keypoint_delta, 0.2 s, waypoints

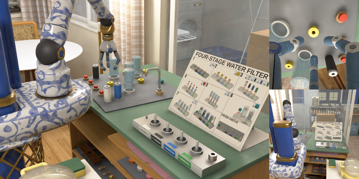R -142 541 1621, 0 100 -1, -95 0 32, 46, tips 0 -31 147, 27 15 147, -27 16 147. Base. Camera 659, 0 38 92, 100 1 0

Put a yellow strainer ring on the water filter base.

R501514499502501501493500504t500500500i500500500m500500500
